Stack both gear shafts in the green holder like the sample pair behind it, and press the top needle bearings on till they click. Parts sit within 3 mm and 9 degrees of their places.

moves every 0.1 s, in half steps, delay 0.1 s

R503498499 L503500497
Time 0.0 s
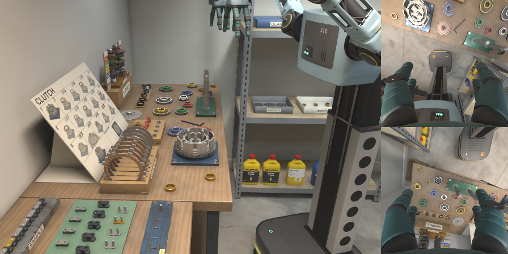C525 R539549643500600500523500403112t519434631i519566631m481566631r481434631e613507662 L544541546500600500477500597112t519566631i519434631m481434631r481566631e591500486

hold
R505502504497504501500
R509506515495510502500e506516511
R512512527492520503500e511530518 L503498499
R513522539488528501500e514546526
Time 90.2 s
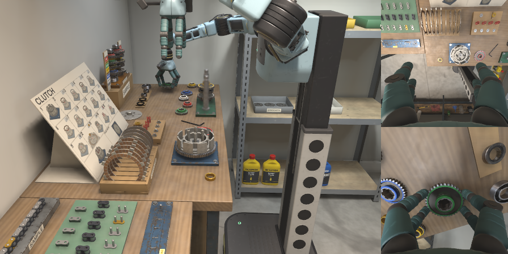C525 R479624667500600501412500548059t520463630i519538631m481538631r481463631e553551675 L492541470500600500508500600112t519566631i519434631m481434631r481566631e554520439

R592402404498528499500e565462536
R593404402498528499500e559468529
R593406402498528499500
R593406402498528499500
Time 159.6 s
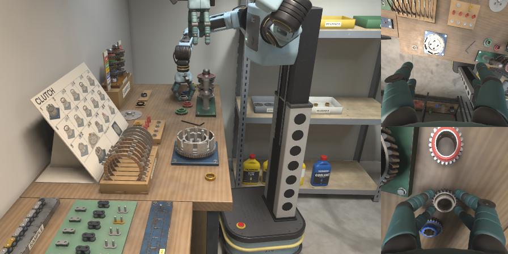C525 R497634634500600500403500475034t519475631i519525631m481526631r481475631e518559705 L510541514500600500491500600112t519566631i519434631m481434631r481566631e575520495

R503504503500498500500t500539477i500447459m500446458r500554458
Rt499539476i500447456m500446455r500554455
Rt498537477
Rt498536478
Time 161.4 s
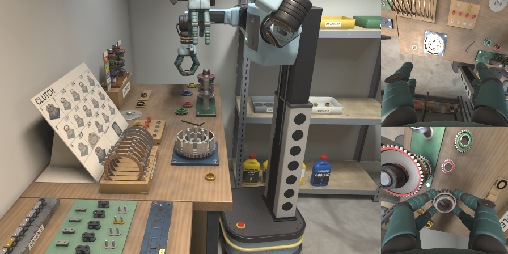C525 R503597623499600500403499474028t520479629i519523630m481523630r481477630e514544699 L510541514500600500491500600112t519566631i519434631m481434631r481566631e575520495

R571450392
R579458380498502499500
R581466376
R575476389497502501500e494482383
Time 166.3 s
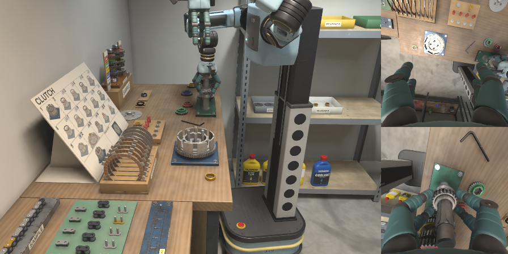C525 R522611593498600501403498476038t519473629i519528630m481528630r481472630e510548668 L510541514500600500491500600112t519566631i519434631m481434631r481566631e575520495

R503454503497500497500
R503416503
R499386506t500495500i500506500m500506500r500494500
R494380523t500491501i500509500m500509500r500491500
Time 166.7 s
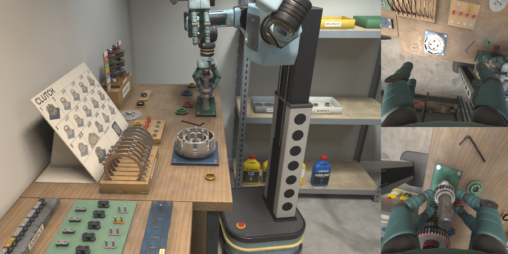C525 R522599594499600500403499476043t519471629i519530630m481530630r481470630e510545669 L510541514500600500491500600112t519566631i519434631m481434631r481566631e575520495

R486394544t500491502i500508501m500508501r500492501
R475424579
R464454611t499497501i500503501r500497501e505482608
R456478634m500502500e513496629
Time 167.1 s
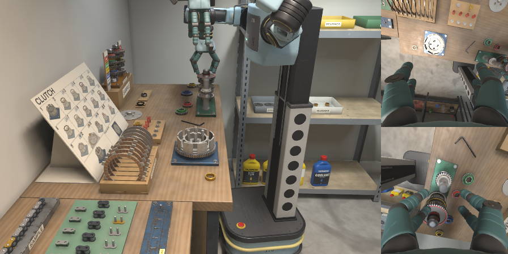C525 R519588602499600499403499476057t519463631i519536631m481536631r481464631e510539679 L510541514500600500491500600112t519566631i519434631m481434631r481566631e575520495

R453492646m500501500r500499500e525498641
R452500648
R454504644
R461514623
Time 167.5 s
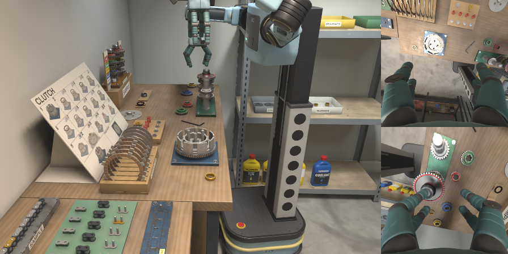C525 R511587624499600499403499476058t518463631i519537631m481537631r481463631e515540700 L510541514500600500491500600112t519566631i519434631m481434631r481566631e575520495

R469530600
R475562583
R477592575
R477614575
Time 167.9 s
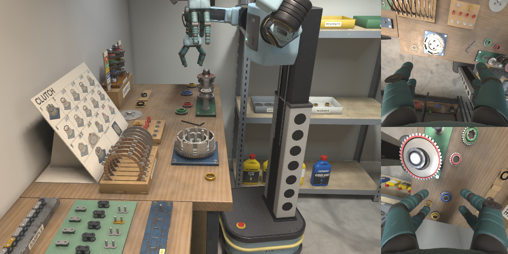C525 R506594638500600499403500476058t518463631i519537631m481537631r481463631e521544713 L510541514500600500491500600112t519566631i519434631m481434631r481566631e575520495

R477626575
R478632576
R479630574e539536540
R482612562
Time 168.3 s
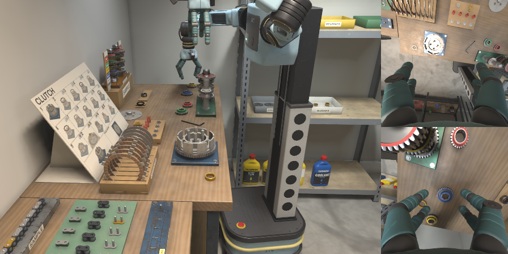C525 R502614649500600500403500476058t518463631i519537631m481537631r481463631e528551721 L510541514500600500491500600112t519566631i519434631m481434631r481566631e575520495

R487588547
R493556530
hold
hold
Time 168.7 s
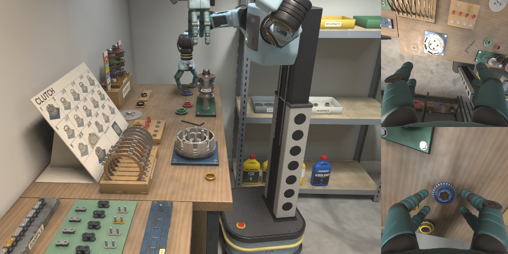C525 R501625655500600500403500476058t518463631i519537631m481537631r481463631e530554723 L510541514500600500491500600112t519566631i519434631m481434631r481566631e575520495

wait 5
R503500499
hold
hold
hold
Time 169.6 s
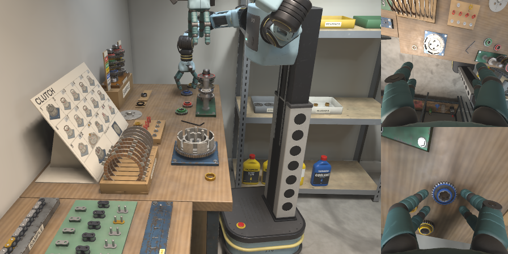C525 R501626655500600500403500476058t518463631i519537631m481537631r481463631e530554723 L510541514500600500491500600112t519566631i519434631m481434631r481566631e575520495

R502516501
R500532500
R502546501
R502548501t500506500i500494500m500494500r500506500
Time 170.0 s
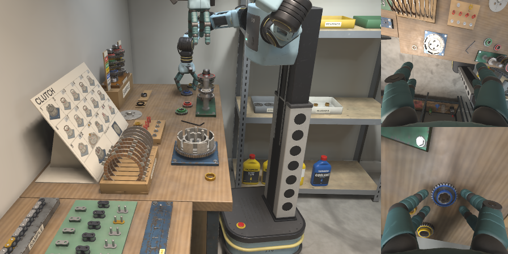C525 R500629654500600500403500476058t518463631i519537631m481537631r481463631e530556723 L510541514500600500491500600112t519566631i519434631m481434631r481566631e575520495

R502538501500498500500t500503500i500498500m500498500r500502500
R502522501500496500500t500512498i500481497m500481497r500519497
Rt500528491i500458484m500458484r500542484
Rt500541480i500444464m500443464r500557464
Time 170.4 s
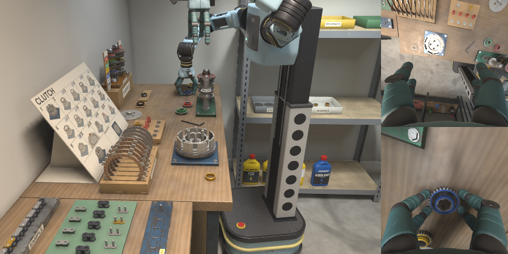C525 R500634654500600500403500475045t518469631i519530631m481531631r481469631e530557722 L510541514500600500491500600112t519566631i519434631m481434631r481566631e575520495

Rt500542478i500443459m500442458r500558458
hold
Rt499539480i500444458m500442457
Rt498538481m500443458
Rr500556459
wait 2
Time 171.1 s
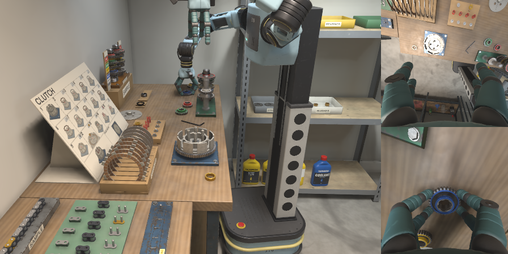C525 R500634654500600500403500475041t520472629i519529631m481531631r481470630e530558722 L510541514500600500491500600112t519566631i519434631m481434631r481566631e575520495

R503484497
R507462490
R512424473
R518396456
R524376438e467460472
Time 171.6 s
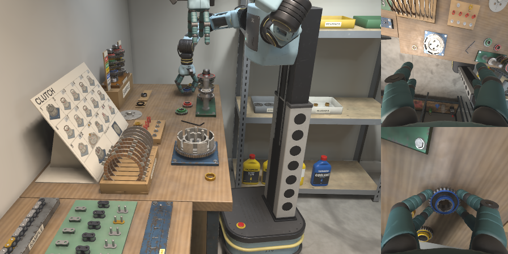C525 R502625651500600500403500475041t520472629i519529631m481531631r481470630e529555721 L510541515500600500491500600112t519566631i519434631m481434631r481566631e575520495

R527368431e459454459
R530366426
R531368424
R531372417501502498500
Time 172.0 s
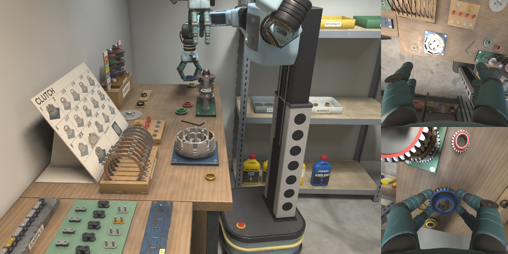C525 R505606640500600500403500475041t520472629i519529631m481531631r481470630e523549715 L510541514500600500491500600112t519566631i519434631m481434631r481566631e575520495

R534380412
R538402403
R542426394
R545456382e459468382
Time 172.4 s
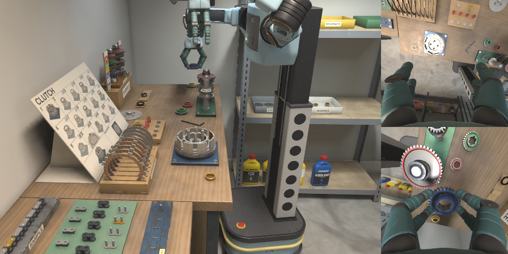C525 R510590626500600501403500475041t520472629i519529631m481531631r481470630e515542702 L510541514500600500491500600112t519566631i519434631m481434631r481566631e575520495

R548476370e465478370
R552492363499502502500e474484360
R554500364e484494363
R548504381497502501500e494496378
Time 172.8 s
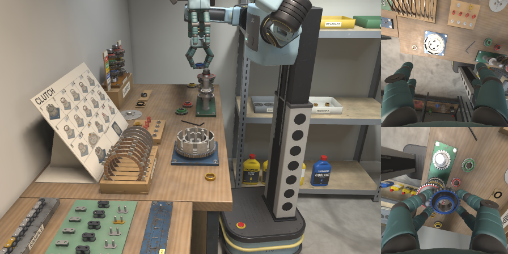C525 R517587606500600501403500476041t520472629i519529631m481531631r481470630e510539681 L510541514500600500491500600112t519566631i519434631m481434631r481566631e575520495

R539506406
R525516441
R514526469
R505532489
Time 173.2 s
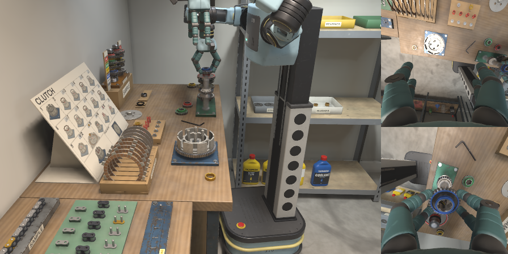C525 R522589593500600501403500476041t520472629i519529631m481531631r481470630e510540669 L510541514500600500491500600112t519566631i519434631m481434631r481566631e575520495

R503530497
R502520501t498538482i501444459m501443458r501556459
Ri501444459m501443458r501556459
Ri501444459m501443458r501556459
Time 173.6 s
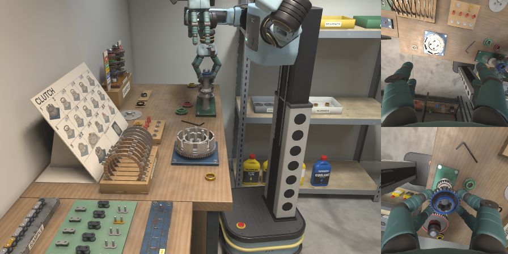C525 R522593593500600500403500476041t519472629i519529631m481531631r481470630e510541668 L510541514500600500491500600112t519566631i519434631m481434631r481566631e575520495

Ri501444459m501443458r501556459
Rt499538482i501444458m501443457r501556458
Ri501444458m501443457r501556458
Ri501444458m501443457r501556458
Ri501444458m501443456r501556458
Ri501444458m501443457r501556458
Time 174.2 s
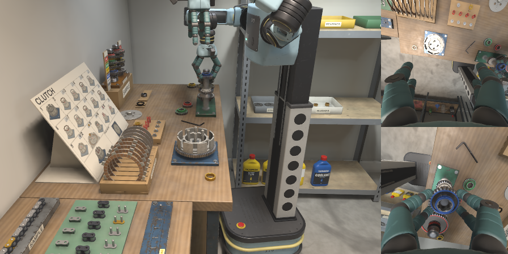C525 R522593593500600500403500476041t520472629i519529631m481530631r481470630e510542669 L510541514500600500491500600112t519566631i519434631m481434631r481566631e575520495

R503498503i501444458m501443457r501556458
Ri502444458m501443457r502556458
Ri502444458m502443457r502556458
Ri502444458m502443457r502556458
Ri502444458m502443457r502556458
Ri502444458m502443457r502556458
Ri502444458m502443457r502556458
R501502503i502444458m502443457r502556458
R503508503503500503500i502444458m502443457r502556458
R503512503i502444458m502443457r502556458
R504512502i502444458m502443457r502556458
R502508501i502444458m502443457r502556458
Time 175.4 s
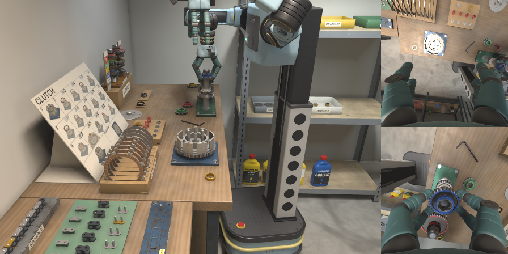C525 R522595593499600501403499476041t520472629i519529631m481530631r481470630e510542668 L510541514500600500491500600112t519566631i519434631m481434631r481566631e575520495

R499506502i502444458m502443457r502556458
R499502502t498537483i502444458m502443457r502556458
R504500502i502444458m502443457r502556458
Ri502444458m502443456r502556458
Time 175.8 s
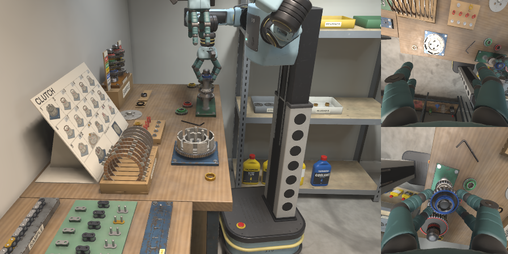C525 R522596593499600501403499476041t520472629i519529631m481530631r481470630e510542668 L510541514500600500491500600112t519566631i519434631m481434631r481566631e575520495

R505500504i502444458m502443457r502556458
R502502505i502444458m502443457r502556458
R503502503i502444458m502443457r502556458
R501502503i502444458m502443457r502556458
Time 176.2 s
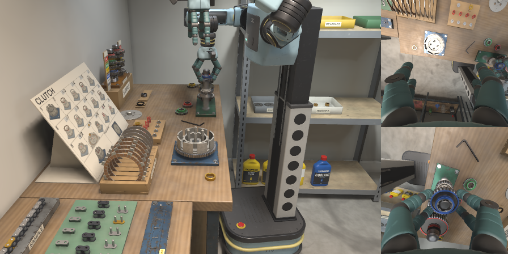C525 R522596593499600501403499476041t520472629i519529631m481530631r481470630e510542668 L510541514500600500491500600112t519566631i519434631m481434631r481566631e575520495

Ri502444458m502443457r502556458
Ri502444458m502443457r502556458
Ri503444458m502443456r503556458
Ri503444458m502443456r503556458
Ri503444458m503443457r503556458
Ri503444458m503443457r503556458
R503508503i503444458m503443457r503556458
R503522503i503444458m503443457r503556458
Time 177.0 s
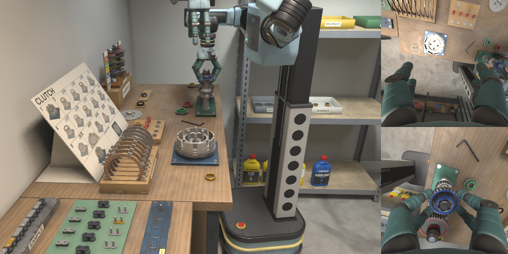C525 R522596593499600501403499476041t520472629i519529631m481530631r481470630e510543668 L510541514500600500491500600112t519566631i519434631m481434631r481566631e575520495

R503540503i503444458m503443457r503556458
R501556503i503444458m503443456r503556458
R501564503i503444458m503443457r503556458
R503562503i503444458m503443457r503556458
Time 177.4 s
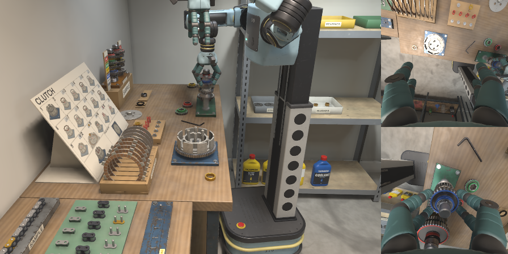C525 R522604593499600501403499476041t520472629i519529631m481530631r481470630e510546668 L510541514500600500491500600112t519566631i519434631m481434631r481566631e575520495

R503554503i503444458m503443457r503556458
R503548503i503444458m503443457r503556458e502516496
R501542503t499520494i502465485m502464485r502535485
R501524503t500499500i500499500m500499500r500499500
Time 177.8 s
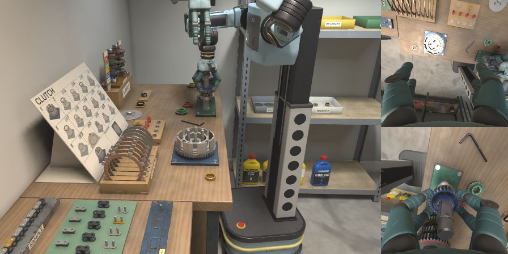C525 R522610593498600501403499476041t520472629i519530630m481531631r481470630e510549668 L510541514500600500491500600112t519566631i519434631m481434631r481566631e575520495

R501508503t500498500i500502500m500502500r500498500
Rt500497500i500504500m500504500r500497500
R503500503t499495500i500505500m500505500r500496500
Rt499494501i500505500m500505500r500496500
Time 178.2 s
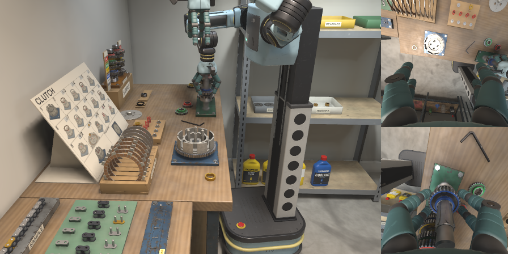C525 R522611593499600501403499476050t520468629i519534630m481535631r481466630e510549668 L510541514500600500491500600112t519566631i519434631m481434631r481566631e575520495

Rt498495502m500503501
Rm500501500
Rt499500501i500501501r500500501
Rm500499500
hold
R501488503
R501470503498500499500
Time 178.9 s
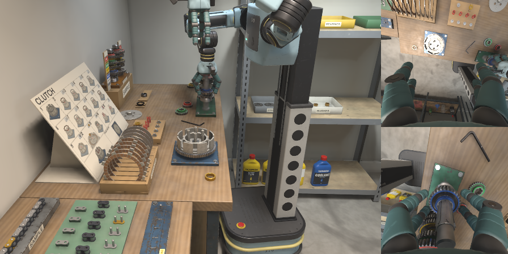C525 R522611593499600501403499476058t518463631i519537631m481537631r481463631e510549668 L510541514500600500491500600112t519566631i519434631m481434631r481566631e575520495

R501438503497500497500t500505500i500495500m500495500r500505500
R502402501
R502386505t500505500i500495500m500495500r500505500
R500388513500498500500t500504500i500495500m500496500r500504500
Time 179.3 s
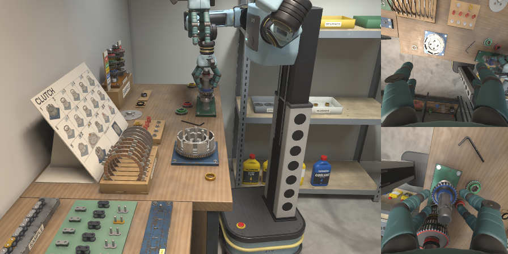C525 R522599593500600500403500476049t518468631i519533631m481533631r481467631e510544669 L510541514500600500491500600112t519566631i519434631m481434631r481566631e575520495

R500410539500494500500t500508499i500487498m500488498r500513498
R499438574500488500500t500501500i500497500m500498500r500502500
R496462610500482500500e503486605
R495482636500480500500e512492628
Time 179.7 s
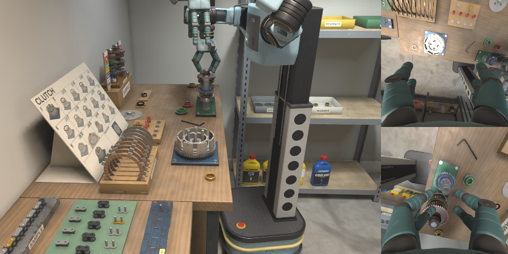C525 R522588601500600499404500472040t518471631i519527631m481528631r481473631e510540677 L510541514500600500491500600112t519566631i519434631m481434631r481566631e575520495

R493494649500478500500r500498500
R494500653503476499500
R494506651503476499500
R494510642503478499500
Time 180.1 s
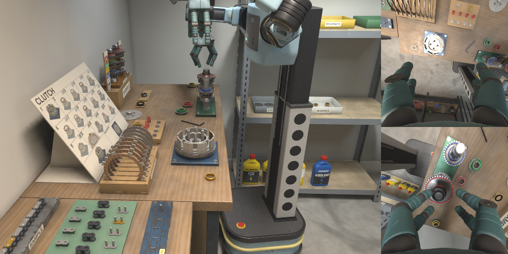C525 R520587623500600499408499461042t518470631i519529631m481529631r481471631e514540700 L510541514500600500491500600112t519566631i519434631m481434631r481566631e575520495

R495528632503480499500
R495556621503482499500
R496582615503482499500
R498600611503482499500
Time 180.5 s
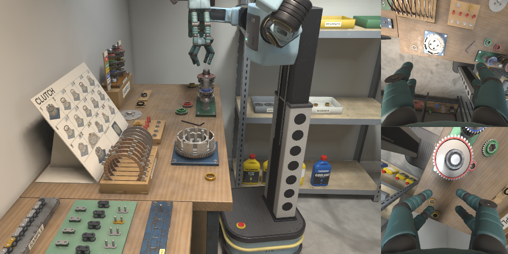C525 R519593642500600499413500451043t518470631i519529631m481529631r481471631e525545719 L510541514500600500491500600112t519566631i519434631m481434631r481566631e575520495

R498606609502484501500
R498608609502484501500
R498608609502484501500
R497608607502482501500
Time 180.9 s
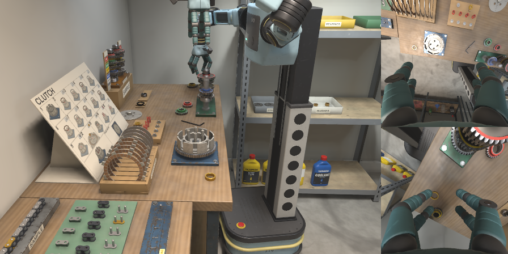C525 R518610658500600499417500444043t518470631i519529631m481530631r481471631e540550732 L510541514500600500491500600112t519566631i519434631m481434631r481566631e575520495

R498598596502484501500
R500582577
R500558553502492501500
R501534531
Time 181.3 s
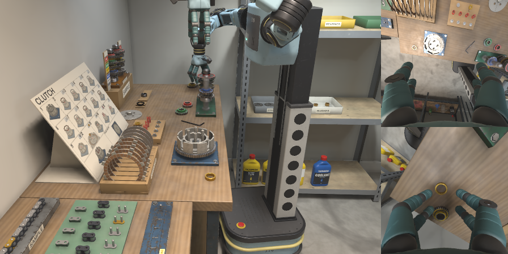C525 R517623671500600500421500438043t518470631i519529631m481530631r481471631e551551738 L510541515500600500491500600112t519566631i519434631m481434631r481566631e575520495

hold
hold
hold
hold
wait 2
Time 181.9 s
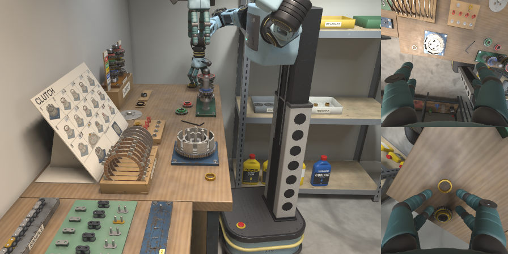C525 R517626673500600500422500438043t518470631i519529631m481530631r481471631e552551738 L510541514500600500491500600112t519566631i519434631m481434631r481566631e575520495

R501498498
hold
R501500498
R501500498
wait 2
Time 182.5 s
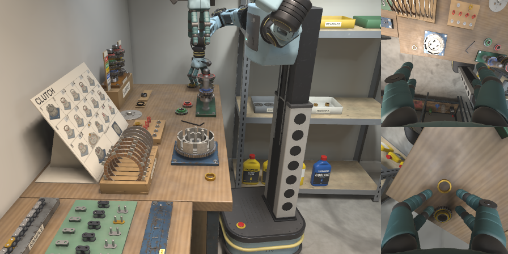C525 R517626673500600500422500438043t518470631i519529631m481530631r481471631e551552738 L510541514500600500491500600112t519566631i519434631m481434631r481566631e575520495

hold
R502516501
R502532501
R504544502
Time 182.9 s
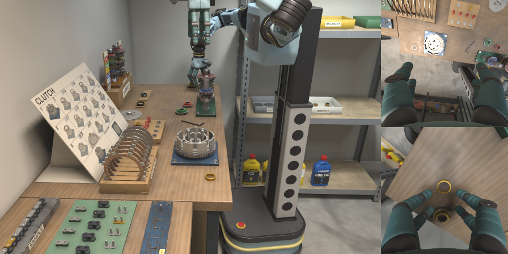C525 R517627672500600500422500438043t518470631i519529631m481530631r481471631e551552738 L510541514500600500491500600112t519566631i519434631m481434631r481566631e575520495

R504546502
R502536501497500501500
Rt500505500i500494500m500495500r500505500
R502510501499502502500
